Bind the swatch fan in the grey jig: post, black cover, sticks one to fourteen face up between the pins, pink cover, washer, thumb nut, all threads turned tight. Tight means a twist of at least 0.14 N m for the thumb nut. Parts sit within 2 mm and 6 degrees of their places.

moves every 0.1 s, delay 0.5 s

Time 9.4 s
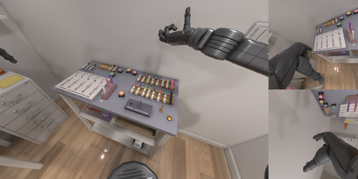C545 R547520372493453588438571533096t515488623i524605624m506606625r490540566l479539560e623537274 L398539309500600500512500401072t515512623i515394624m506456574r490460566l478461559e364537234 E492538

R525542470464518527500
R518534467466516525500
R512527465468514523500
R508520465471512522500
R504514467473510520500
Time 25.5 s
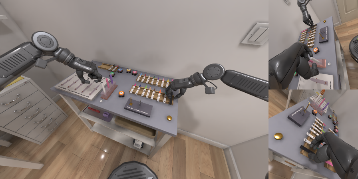C545 R559602336497600501407497537017t515531625i524563625m506562625r490540566l478539560e628550267 L447578339506600500401506491013t517473606i518433607m507457574r491460566l479461559e383551275 E492538

R499504499
R499508499
R499510499 L500499499
R499509499
R499507499
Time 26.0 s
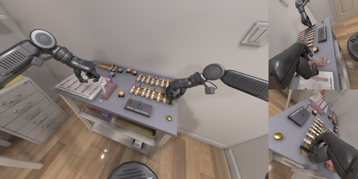C545 R558602336497600501407497537017t515531625i524563625m506562625r490540566l478539560e628550267 L445578340506600500400506494013t517473606i518433607m507457574r491460566l479461559e384551276 E492538

R499504499t500504500i500497500m500497500
Rt500506500i500495500m500495500
Ri500495500m500495500
Rt500501500i500495500
Rt500504499i500499500m500498499r500501499l500500499
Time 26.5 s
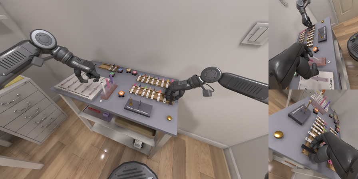C545 R558606336497600501407497537017t515531625i524563625m506562625r490540566l478539560e628550267 L445578340505600500400505494013t517473606i518433607m507457574r491460566l479461559e384551276 E492538

R500500499i499500499m500499499r500501498l501500498
R500499499r500500497l501500497
R500495499r500500497
R499489499
R499484499
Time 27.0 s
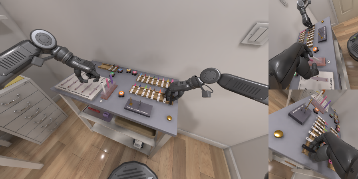C545 R558607336497600501407497537011t515533625i524558626m506558626r490540566l478539560e628551267 L445578340505600500400505494013t517473606i518433607m507457574r491460566l479461559e384551276 E492538

R498481499501501500500
R494480498501505499500
R488479496501511497500
R478473493501519494500
R469466491502526492500e492479512 Le500500500
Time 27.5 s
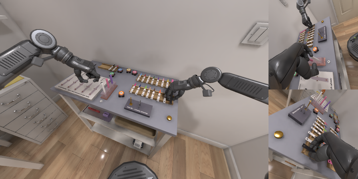C545 R558605336497600501407497537011t515534625i523560625m506559626r490540563l479539557e628550267 L445578340505600500400505494013t517473606i518433607m507457574r491460566l479461559e384551276 E492538

R463467490502531491500e485473522
R462474491501533491500e477468531
R462486491500533492500e467468539
R462494492499533492500e459465543
R462499492498533492500
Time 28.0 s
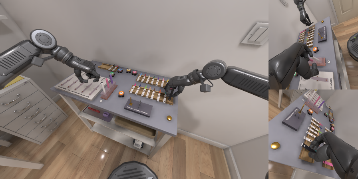C545 R551593335504600503417502556011t515534625i523560625m506559626r490540563l479539557e627546268 L445578340505600500400505494013t517473606i518433607m507457574r491460566l479461559e383551276 E492538

R463499492497533492500
R463500492496533492500
R464500492495533492500
R464500492494532493500e432480529
R464500492494532494500e433483522
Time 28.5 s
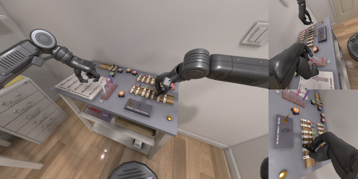C545 R534586331518598496457511590011t515534625i523560625m506559626r490540563l479539557e612530286 L445578340505600500400505494013t517473606i518433607m507457574r491460566l479461559e384551276 E492538

R465500492494531495500e438489517
R468500493494529495500
R475500494494523497500
R482500495495517498500
R491499497
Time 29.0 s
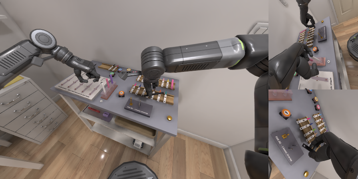C545 R519587327523595479505521598011t515534625i523560625m506559626r490540563l479539557e588521300 L445578340505600500400505494013t517473606i518433607m507457574r491460566l479461559e384551276 E492538

R498499498499504500500
hold
hold
R501499500
R499500500
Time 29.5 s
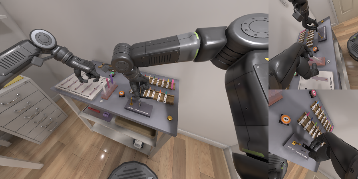C545 R507587324518591462543528586011t515534625i523560625m506559626r490540563l479539557e565519306 L445578339506600500400506494013t517473606i518433607m507457574r491460566l479461559e384551276 E492538

R495500500500500502500
R494501500
R496502500
R499503500
R500504500
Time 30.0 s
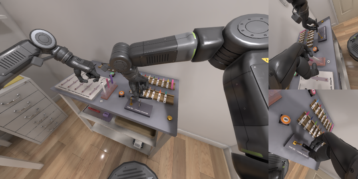C545 R506587324517591461544528585011t515534625i523560625m506559626r490540563l479539557e563519307 L445578339506600500400506494013t517473606i518433607m507457574r491460566l479461559e384551276 E492538

R501504499
R501504499501501500500
R501503499
R500503500500503500500
R500504500
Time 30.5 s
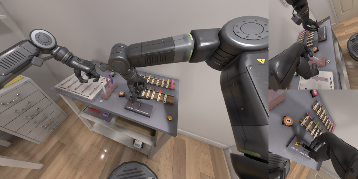C545 R504588325515591461544529585011t515534625i523560625m506559626r490540563l479539557e562520307 L445578339506600500400506494013t517473606i518433607m507457574r491460566l479461559e384551276 E492538

R501504500500502500500
R501503500501501501500
R501501499502500501500
R502501498506499503500
R504502496511497506500
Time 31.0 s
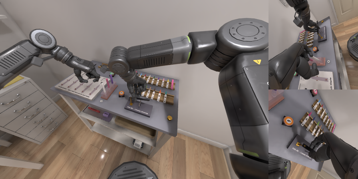C545 R504590325514591461546528584011t515534625i523560625m506559626r490540563l479539557e562521308 L445578339506600500400506494013t517473606i518433607m507457574r491460566l479461559e384551276 E492538

R505503496515496510500
R505504495515497512500
R504504496512497511500
R503503497508497509500e516499496
R502502499506497506500
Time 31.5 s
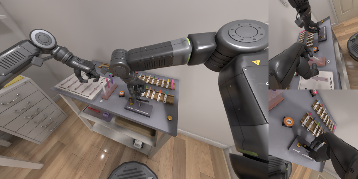C545 R504592325511594468544524586011t515534625i523560625m506559626r490540563l479539557e564521307 L445578339506600500400506494013t517473606i518433607m507457574r491460566l479461559e384551276 E492538

R501502499504497503500
R501502498505497501500
R501502498507497499500
R501502498509499497500
R500503497511500495500
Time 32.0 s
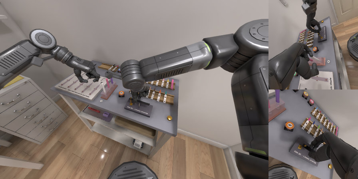C545 R504594324498599485537515592011t515534625i523560625m506559626r490540563l479539557e571521306 L445578339506600500400506494013t517473606i518433607m507457574r491460566l479461559e384551276 E492538

R499506497510501496500
R500512497
R501516499502501500500
R502518499
R501516499501500501500
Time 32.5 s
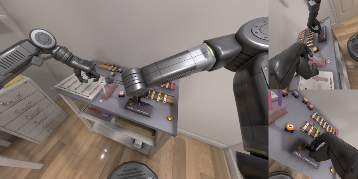C545 R505595324499600496534504594011t515534625i523560625m506559626r490540563l479539557e572520305 L445577339506600500400506494013t517473606i518433607m507457574r491460566l479461559e384551276 E492538

R501512498
R501507499
hold
hold
hold
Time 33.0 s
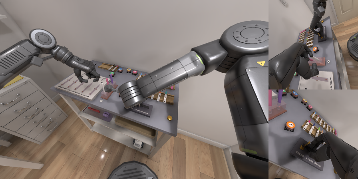C545 R505602324502600503535497594011t515534625i523560625m506559626r490540563l479539557e567522307 L445577339506600500400506494013t517473606i518433607m507457574r491460566l479461559e384551276 E492538

hold
R501501500
R501499500t500503499
Rt500501500i500499500m500499500
Rt500499500i500501500m500501500
Rt500499500i500502500m500502500
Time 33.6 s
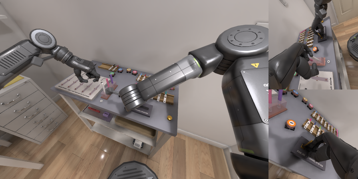C545 R505604324501600504535496594010t515534625i523560625m506559626r490540562l479539557e566524309 L445578340506600500400506494013t517473606i518433607m507457574r491460566l479461559e384551276 E492538

Rt500498500i500502500m500502500
Rt500497500i500503500m500503500
Rt500497500i500501500
Rt500497500
R500497499
R500488499t500498500e501490496
R501476501500499500500
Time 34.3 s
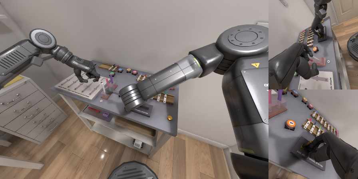C545 R505604324501600504535496594013t515533625i523562625m506561626r490540562l479539557e566524308 L445577339506600500400506494013t517473606i518433607m507457574r491460566l479461559e384551276 E492538

R505465508500493500500t500501500r500500502l500500501
R509462517500486500500l500500502
R514469530500477500500r500500502
R517481540500471501500r500500502l500500502
R519494545500467501500e552516486
